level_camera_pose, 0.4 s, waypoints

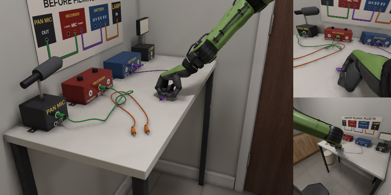R 60 414 911, -25 90 -37, -82 0 57, 0, tips 17 35 106, 19 52 105, 7 43 71, -10 40 63. Base. Camera 419, -1 41 91, 100 2 0
R515604478475590463418500557000t500500500i500500500m500500500r500500500 B500500500

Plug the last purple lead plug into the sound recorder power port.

R512604479473588461418500557000t500502501i498506503m500500502r500500503 B499500500
